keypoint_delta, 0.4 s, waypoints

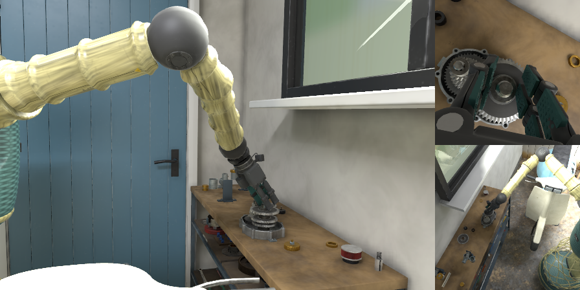R 169 288 1134, 52 81 27, 46 0 -89, 37. Base. Camera 401, 0 9 100, 100 -2 0

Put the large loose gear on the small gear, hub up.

R500513499504500491494500511 B500500500
